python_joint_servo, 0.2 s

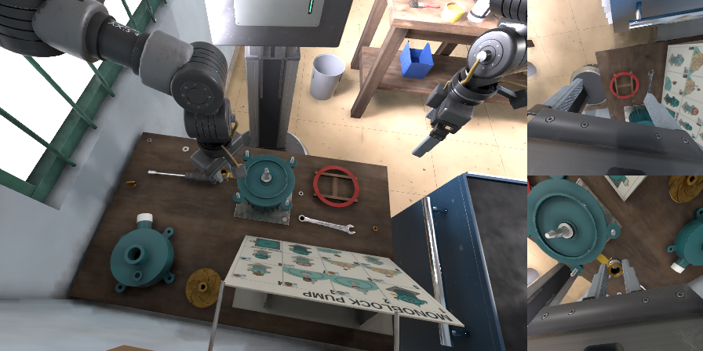R joints 107 17 -113 109 -68 9 -50, 484 -131 198, 0 -1 -100, 77 -63 1, 26. L joints 128 50 -120 127 -76 19 43, 424 337 295, 0 0 -100, 87 -50 0, 110. Torso joints 784. Base. Camera 770 -37 758, -45 1 -89, -1 100 1
right.servo_j([1.860, 0.301, -1.970, 1.907, -1.195, 0.156, -0.874])
right.gripper.move(0.026)
left.servo_j([2.235, 0.868, -2.098, 2.212, -1.323, 0.333, 0.751])
left.gripper.move(0.110)
torso.move(0.784)
base.move(0.000, 0.000, 0.000)

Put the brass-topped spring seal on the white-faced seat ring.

right.servo_j([1.913, 0.179, -1.926, 1.869, -1.200, 0.239, -0.911])
right.gripper.move(0.001)
left.servo_j([2.238, 0.867, -2.097, 2.213, -1.324, 0.336, 0.752])
torso.move(0.782)
